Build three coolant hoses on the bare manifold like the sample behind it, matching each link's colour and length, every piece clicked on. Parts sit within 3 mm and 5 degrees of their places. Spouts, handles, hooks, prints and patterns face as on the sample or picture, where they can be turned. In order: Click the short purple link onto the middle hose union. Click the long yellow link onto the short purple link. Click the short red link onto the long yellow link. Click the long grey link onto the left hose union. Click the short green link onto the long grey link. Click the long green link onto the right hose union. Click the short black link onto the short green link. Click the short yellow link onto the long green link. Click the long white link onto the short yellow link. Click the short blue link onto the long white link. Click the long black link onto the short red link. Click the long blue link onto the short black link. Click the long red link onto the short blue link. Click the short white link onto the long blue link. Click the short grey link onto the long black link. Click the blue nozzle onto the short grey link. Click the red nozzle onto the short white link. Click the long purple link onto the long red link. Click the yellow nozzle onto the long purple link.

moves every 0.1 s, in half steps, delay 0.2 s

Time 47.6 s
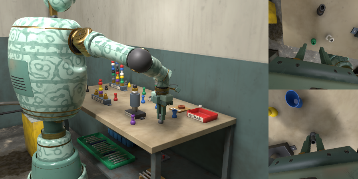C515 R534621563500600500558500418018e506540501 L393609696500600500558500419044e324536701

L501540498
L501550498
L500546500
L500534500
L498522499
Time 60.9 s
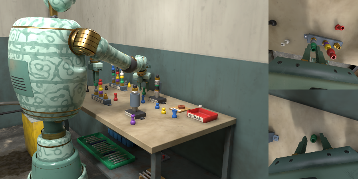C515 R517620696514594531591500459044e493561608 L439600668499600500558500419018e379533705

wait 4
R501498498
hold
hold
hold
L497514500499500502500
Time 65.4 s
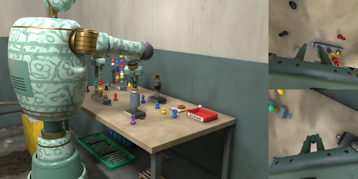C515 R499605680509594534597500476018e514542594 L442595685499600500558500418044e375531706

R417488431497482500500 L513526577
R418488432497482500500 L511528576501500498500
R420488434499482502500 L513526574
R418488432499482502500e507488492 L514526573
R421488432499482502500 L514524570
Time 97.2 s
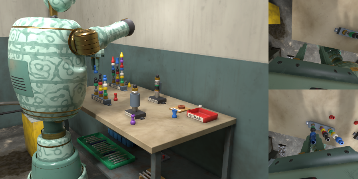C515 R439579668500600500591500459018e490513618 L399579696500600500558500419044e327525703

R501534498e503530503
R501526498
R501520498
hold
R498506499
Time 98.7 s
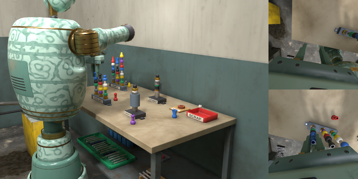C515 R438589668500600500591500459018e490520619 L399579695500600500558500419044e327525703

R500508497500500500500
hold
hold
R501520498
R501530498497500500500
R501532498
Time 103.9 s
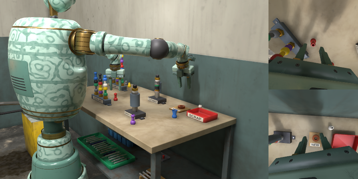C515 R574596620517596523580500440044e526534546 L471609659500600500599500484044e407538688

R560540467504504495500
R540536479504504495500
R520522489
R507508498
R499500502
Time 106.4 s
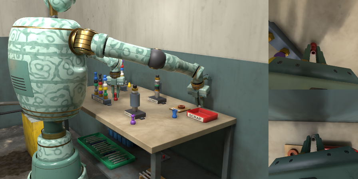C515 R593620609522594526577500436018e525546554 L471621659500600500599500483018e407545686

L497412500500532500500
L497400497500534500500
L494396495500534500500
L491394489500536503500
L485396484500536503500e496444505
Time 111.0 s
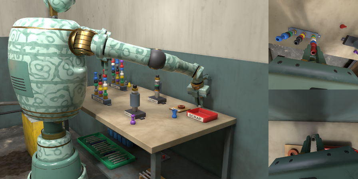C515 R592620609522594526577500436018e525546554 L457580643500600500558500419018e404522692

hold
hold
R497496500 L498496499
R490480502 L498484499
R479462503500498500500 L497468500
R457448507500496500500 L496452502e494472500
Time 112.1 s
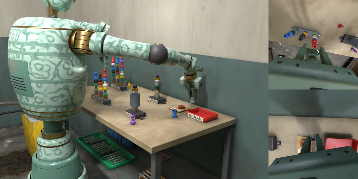C515 R580608612522594527579500438018e525538542 L455569644500600500558500418044e402514693

R398466523500494503500e499492486 L445470542e439488531
R397470522499494502500e499482489 L440488548
R397472525500494500500 L438504550
R397472525 L438510550
R398472526499496502500 L440514548
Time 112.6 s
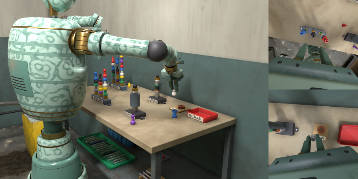C515 R554598618520594528581500442018e524534534 L444560654500600500558500418044e387508700

R399472529499494502500 L440514548
R399472532499494502500 L438514550
R399472534 L437514549e420526516
R402472534499496502500 L437514549
R403472535500494500500 L440514548
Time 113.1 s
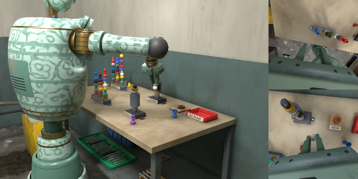C515 R528591625519594529584500445018e525532538 L428563667500600500558500418044e367512706

R404472538500494500500 L440514548
R405472540500496500500 L440512548
R404472541499496502500 L440512548
R405470542500494500500 L442512545
R408470545 L447512544
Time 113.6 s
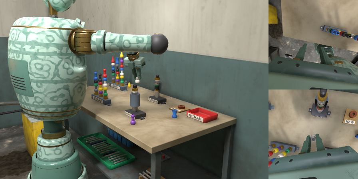C515 R503584635518594529586500448018e527529555 L412567680500600500558500418044e346518707

R410472546500496500500 L450510539
R410472549500496500500 L458508533
R409472551500494500500 L467506527
R410472552 L480504514
R410474552502496501500
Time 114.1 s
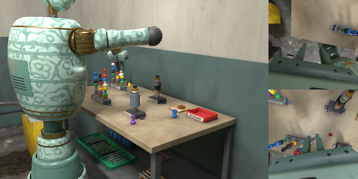C515 R479576647517594530588499452018e522521581 L399570691500600500558500418044e328522703

R410476552502494501500
R410478552502494501500
R412482550502496501500 L500498500
R416486549502496501500
R429500539500496500500
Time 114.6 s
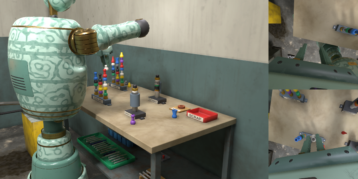C515 R455570661515594530590500456018e507512604 L396570693500600500558500418044e325523702

R450512528501496498500
R474512515
R493504505502498501500
hold
hold
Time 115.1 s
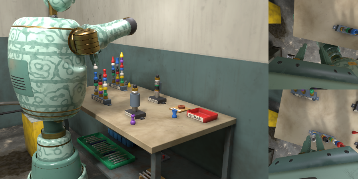C515 R439571670515594531591499458018e493511616 L396570693500600500558500419044e325523702

R498512496
R497524495502500501500
R498530496e506530502
R501528498
R501526498
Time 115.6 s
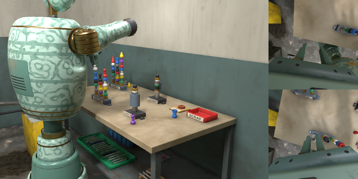C515 R439573669514594531591500459018e493513616 L396570693500600500558500419044e325523702

R500518500
R498512499
hold
R501504498497500500500
hold
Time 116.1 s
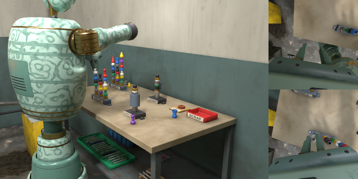C515 R439578669514594532591501459018e494518616 L396570693500600500558500419044e325523702

hold
R501512498
R501520498497500500500
R501520498
hold
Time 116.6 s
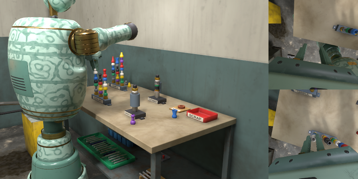C515 R439578669514594532591500459018e494518616 L396570693500600500558500419044e325523702

R501512498
R501508498499500502500
R501506498
hold
hold
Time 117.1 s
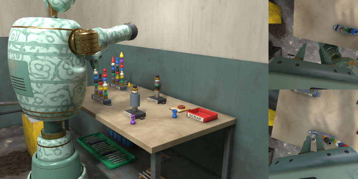C515 R439579669513594531591501459018e494518616 L396570693500600500558500419044e325523702

R500506500498500499526
hold
hold
hold
R504488495
R512472492499500502500
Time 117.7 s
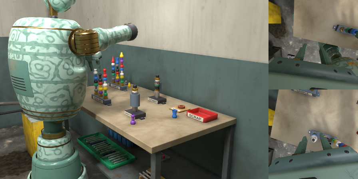C515 R439580669514594531591500459044e494518617 L396570693500600500558500419044e325523702

R533466481496502502500
R559472469495500503500
R579486457495500503500
R590500451495500503500e571514429
R591510449493500502500e567522426
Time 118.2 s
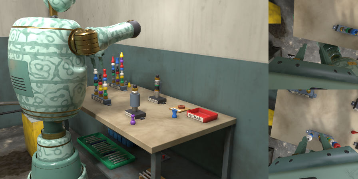C515 R446574666513595529591500459044e500515611 L396570693500600500558500419044e325523702

R591516449492500503500e565528419
R591520449493500502500
R591524449493500502500
R591524449493500502500
R588526447493500502500
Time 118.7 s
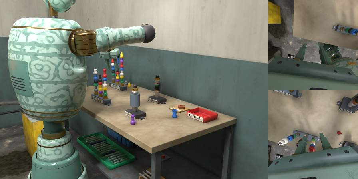C515 R469576653510597524591501459044e517520591 L396570693500600500558500419044e325523702

R585524444493500502500
R585524441493502502500
R583524440493502502500
R582524439493500502500
R580524437493500502500
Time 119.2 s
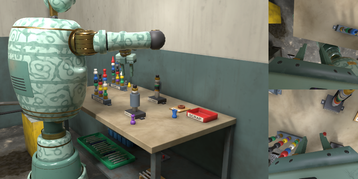C515 R493583639508598519591501459044e526526567 L396570693500600500558500419044e325523702

R579524433495500503500
R577524432495500503500
R576524431493500502500
R573524428493502502500
R571524427493502502500
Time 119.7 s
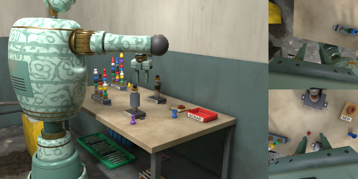C515 R514589622505599513591501459044e527530544 L396570693500600500558500419044e325523702

R570524425493500502500
R571524424493500502500
R568526424495500503500
R568528424495500503500
R567532426493500502500
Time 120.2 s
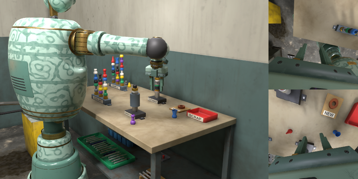C515 R533596603503600507591500459044e523531528 L396570693500600500558500419044e325523702

R564534429493500502500
R554538441494500500500
R539540455494500500500
R524532473
hold
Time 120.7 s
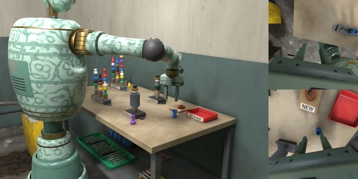C515 R550605585500600502591501459044e520532520 L396570693500600500558500419044e325523702

R501502498
hold
hold
R500518500
R500538503
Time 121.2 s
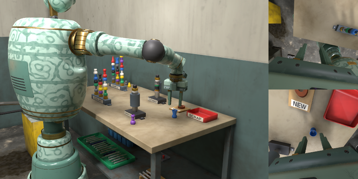C515 R553609581500600500591500459044e520533520 L396570693500600500558500419044e325523702

R500548503
R499544502
R500534497
R498522499
hold
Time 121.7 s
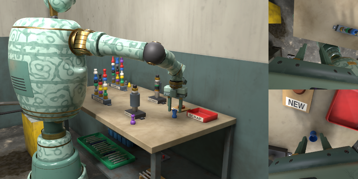C515 R553619582500600500591500459044e521536523 L396570693500600500558500419044e325523702

R500502500
hold
hold
R498498499500500500460
R498498499500500500460
R500498500500500500468
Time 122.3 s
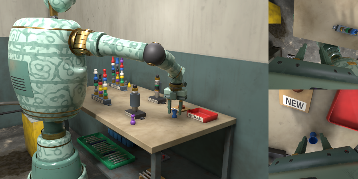C515 R553621582500600500591500459044e521537523 L396570693500600500558500419044e325523702

R500500500
R499496502
R500482500
R500464500
R500444500
R499432502
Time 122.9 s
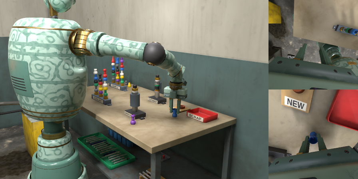C515 R553618582500600500591500459025e521536523 L396570693500600500558500419044e325523702

R500434503
R502448504
R503470503
hold
hold
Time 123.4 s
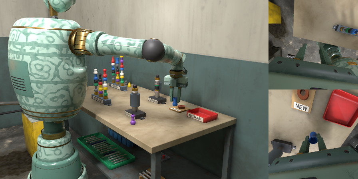C515 R553603582500600500591500459025e520532520 L396570693500600500558500419044e325523702

hold
B500501498
B499505490
B498511479
B496517467
B495523457
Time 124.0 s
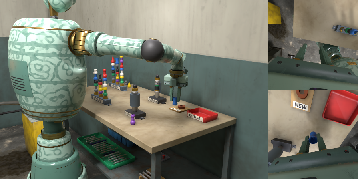C515 R552603580500600500590500457025e518532519 L398570693500600500556500417044e326523703

B495528447
B495533438
B494536431
B494539425
B494542421
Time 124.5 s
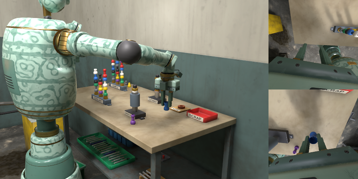C515 R538603559500600500581500441025e496532506 L406570698500600500541500409044e336523719

B494544418
B493544417
B494543418
B494542420
B494540425
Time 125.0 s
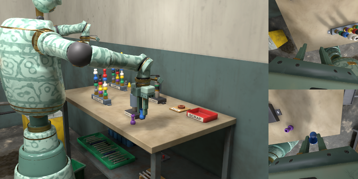C515 R507603531500600500561500420025e452532493 L421570703500600500513500401044e360523743

B494537430
B494533437
B495528445
B496524454
B497518465
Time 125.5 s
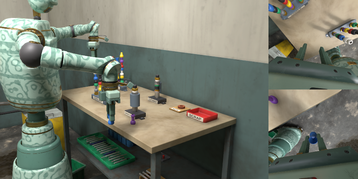C515 R474603515500600500538500408025e410532492 L434570703500600500487500401044e387523758

B497513476
B498507488
hold
hold
hold
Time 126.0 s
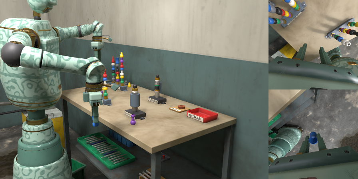C515 R461603512500600500529500404025e392532495 L439570702500600500478500403044e400523762

R500506500e500510500 L500506500
R499520502e498532499 L499520502e503522500
R499538502e498552499 L500538500e506538502
R500548500e498560499 L501548498e507546504
R500548500e500556497 L500548500e507546504
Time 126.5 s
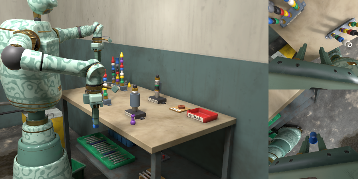C515 R461606512500600500529500404025e392535495 L439573702500600500478500403044e400525762

R498538499e500550497 L499538502e506542502
R500520500e497534497 L497520500e503528503
R500504500e500516500
Re502504501
hold
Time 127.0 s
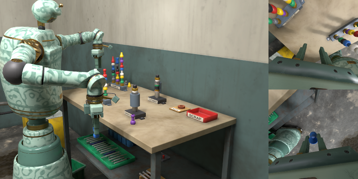C515 R462616512500600500529500404025e392548495 L440582702500600500478500403044e401536763

hold
hold
L502478504500502497500
L508456512500502494500
L521444531497504492500
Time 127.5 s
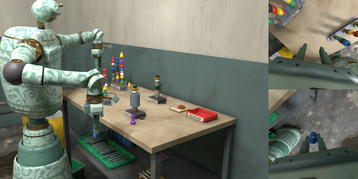C515 R461616512500600500529500404025e392549495 L440582702500600500478500403044e401536763

L536446550498506490500
L549454569496506489500
L557466578496506489500
L562476585496506489500
L563482586498506487500
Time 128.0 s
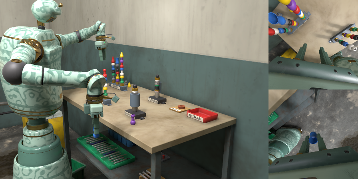C515 R461616512500600500529500404025e392549495 L448569714509600497473500404044e395533765

L563484586498506487500
L562484585498506487500
L563482586498506487500
L563484586498506487500
L563490586498506487500
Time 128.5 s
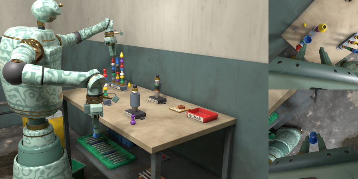C515 R461616512500600500529500404025e392549495 L464564736518598493468499405044e392535766

L563500583498506487500
L555528574498506487500
L547560562498506487500
L535586546496506486500
L525598532495506488500
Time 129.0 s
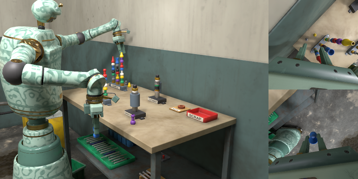C515 R461616512500600500529500404025e392549495 L480566757527596488462499407044e396537765

L514604520496506489500
L510606513496506489500
L506606508495506488500
L503604505495506488500
L502588501496506489500
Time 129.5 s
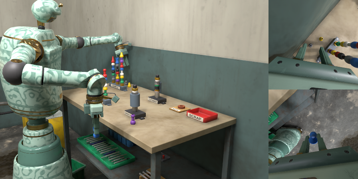C515 R461616512500600500529500404025e392549495 L485591764535592482457499410044e394544765

L498568499497504492500
L498538499
L498514499500500497500
hold
hold
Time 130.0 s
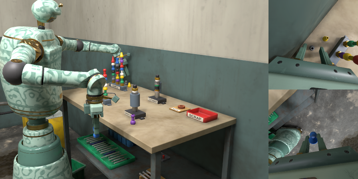C515 R461616512500600500529500404025e392549495 L486608764541589478453500411044e392550765

hold
hold
L498516499e506500500
L498534499e507504498
L498544499
L498546499
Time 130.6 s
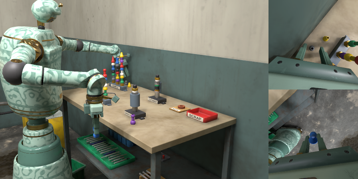C515 R461616512500600500529500404025e392549495 L485611764541588478453500411044e392550765

L498536499
L497522500
L499508502
hold
hold
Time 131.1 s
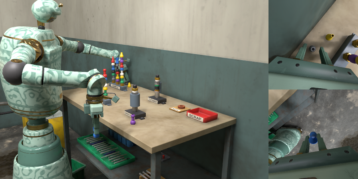C515 R461616512500600500529500404025e392549495 L485620764541588478453500411044e393553764

hold
L498498499500500500460
L498498499500500500460
L500500500500500500460
L500500500500500500481
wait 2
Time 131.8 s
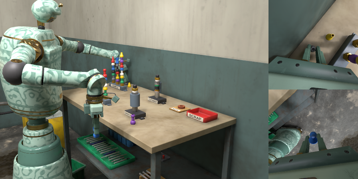C515 R461616512500600500529500404025e392549495 L485620764541588478453500411018e393553764

L500488500500502500500
L500468500
L498442499500504500500
L498422499500508500500
L497408497499510502500
L495400496499508502500
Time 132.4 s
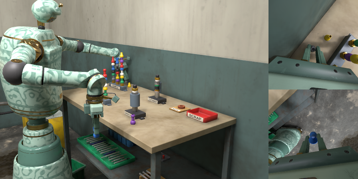C515 R461616512500600500529500404025e392549495 L485614764541588478452500412018e393551765

L494396495500508500500
L494396492500508500500
L491396489498508499500
L488398487500508500500
L486398483500510500500
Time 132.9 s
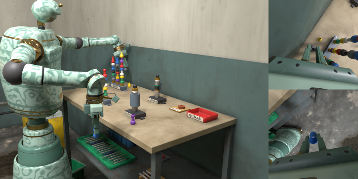C515 R461616512500600500529500404025e392549495 L484588763539588475445500416018e391545766

L483400477500510500500
L475404471499508502500
L468408464499508502500e496470502
L458420453500510500500
L449434443500510500500
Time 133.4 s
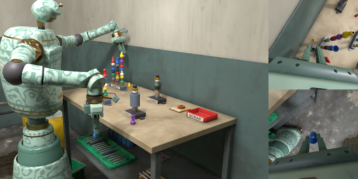C515 R461616512500600500529500404025e392549495 L480562758537588472439500420018e392539766

L441458433499508502500
L435482425499508502500
L433502421499510502500
L434512417497510500500
L440518414497510500500
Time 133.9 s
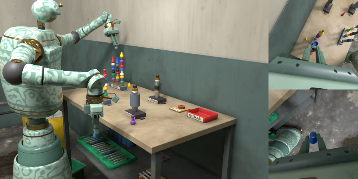C515 R461616512500600500529500404025e392549495 L466548743535588470434501425018e385535768

L446520409499510502500
L453520404497510503500
L460520402497508503500
L467520400499508502500
L475520397497510500500
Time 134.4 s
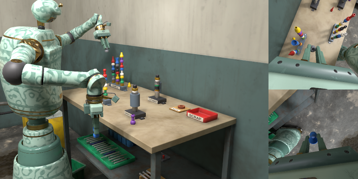C515 R461616512500600500529500404025e392549495 L452552720533588467428501431018e377536769

L484520396497510500500
L492520396497510500500
L498520395499510502500e586492477
L504518395499508502500
L506518395498508499500
